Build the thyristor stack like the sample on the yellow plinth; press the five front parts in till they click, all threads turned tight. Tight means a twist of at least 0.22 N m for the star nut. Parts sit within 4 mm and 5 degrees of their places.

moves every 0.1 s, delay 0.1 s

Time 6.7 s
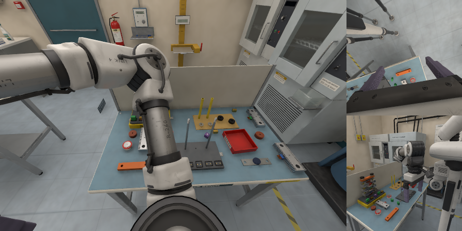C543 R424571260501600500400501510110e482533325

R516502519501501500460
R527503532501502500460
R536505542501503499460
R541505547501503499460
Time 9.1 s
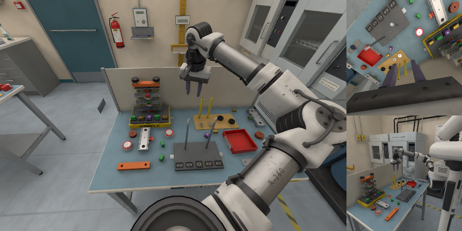C543 R524583375505599510407501537036e571551297

R543504553503503499500
R542504553503503499500
R542505552503504499500
R541510551503504499500
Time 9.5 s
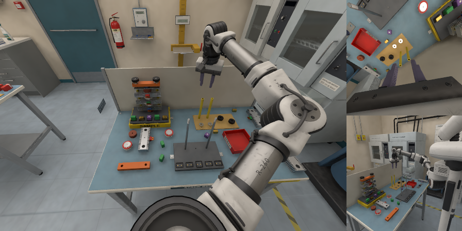C543 R543586396506599513409501541036e566553305

R538519548503503499500
R528532537503502499500
R517542525
R508538514
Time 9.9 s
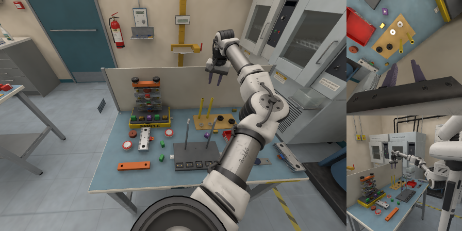C544 R557597413507599515410500545036e557557315

R502527506
R499514502
hold
hold
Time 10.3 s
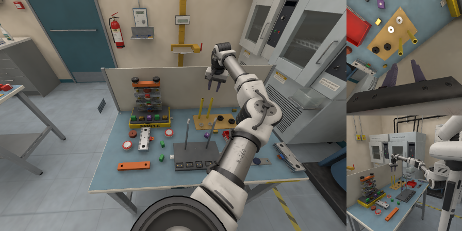C543 R558607415508598516410500544036e557564317

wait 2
R501509498500501500500
R503519496
R504530495
R503534495
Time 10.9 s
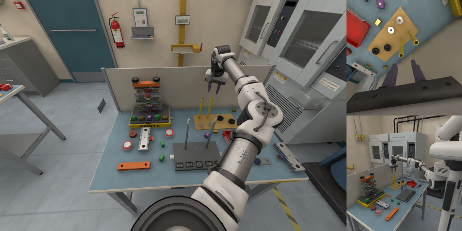C543 R559610414508598516411500545036e559565316

R502529497
R501520499
R500510500
R500504499500501500500
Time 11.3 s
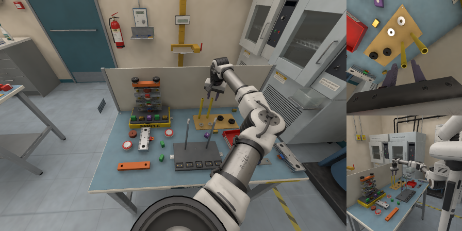C543 R560622413508598516411500545036e562571314

hold
hold
R500499500500500500470
hold
hold
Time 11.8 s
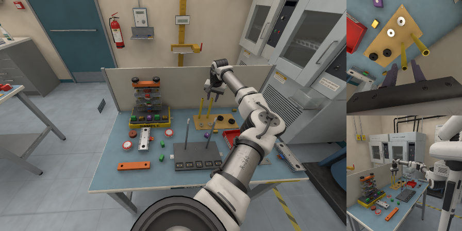C543 R560623413508598516411500546036e563572313

hold
hold
hold
R500499500
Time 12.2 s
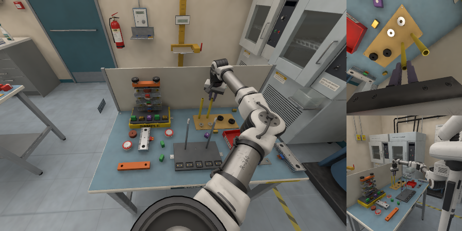C543 R559623413508598516411500546014e563572314

R500490500
R500478500
R500462499
R499450497
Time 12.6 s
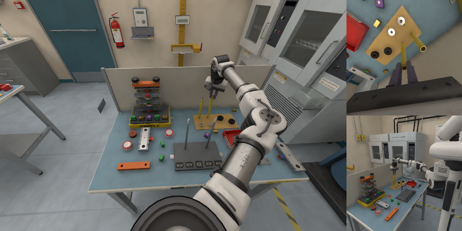C543 R560617413508598516411500546014e562569314

R497444490499503500500
R495445481499507501500
R493450469499511501500
R491457459499515501500
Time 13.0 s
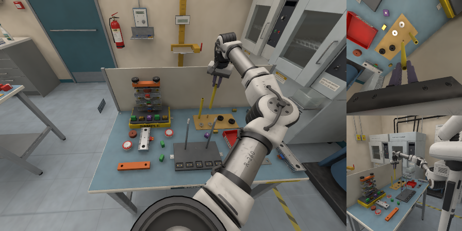C544 R558593407509599515415500552014e561558312

R489465452499518501500e519482470
R488469448499519501500
R488471447499519501500
R488471447499519501500
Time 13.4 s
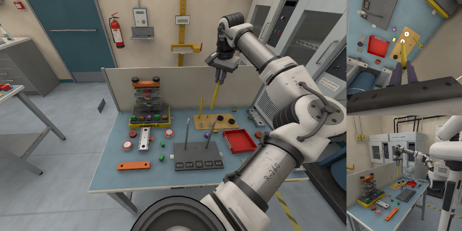C544 R554577387512599512431500572014e569549299

R487471447499520501500
R487472447499520500500
R488473450499518500500
R490476455500516500500
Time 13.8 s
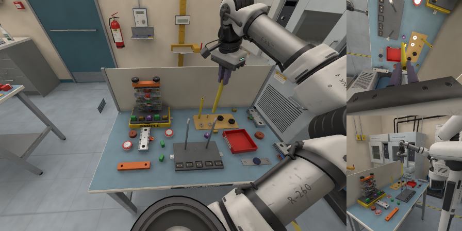C543 R549565365515599508454500589014e573540285

R493482466500513500500
R495489478499509500500
R497495490
hold
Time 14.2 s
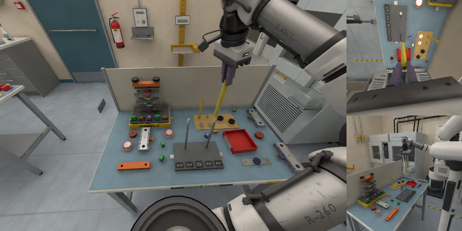C543 R546557352517598505469500595014e574535275

hold
R500500500
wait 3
R499500494501500499500
R497501488502500498500
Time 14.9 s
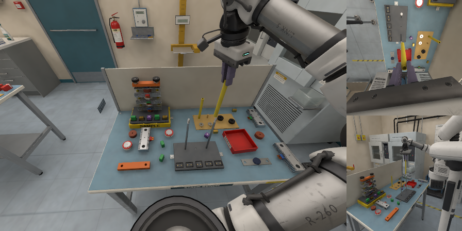C543 R546557352517598505469500595014e574534275

R498503490502500498500
R499505496
R500507500
R500507501
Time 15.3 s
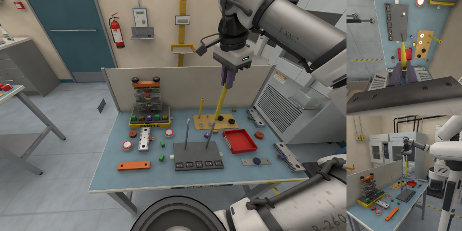C543 R545558349519598507469499595014e575535271

hold
hold
R501505501
hold
hold
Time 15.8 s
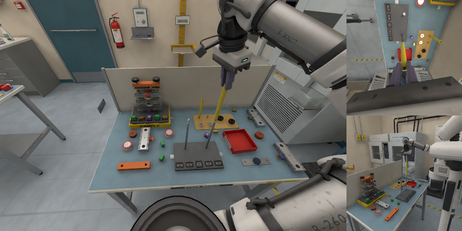C543 R545559349519598508469499595014e575535272

R501500502
R502495504499500501500
R503494508499500502500
R503496509499500502500
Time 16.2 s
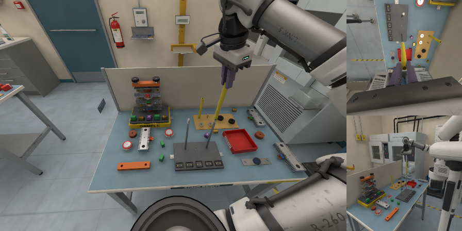C544 R545558350518598507469499595014e575534272

R502499507
hold
R500499500500500500500
R500499500
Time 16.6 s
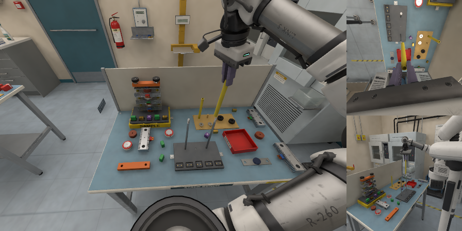C544 R546557352517598506469500595014e574534274

R500500500
hold
hold
hold
R500500497499500499500
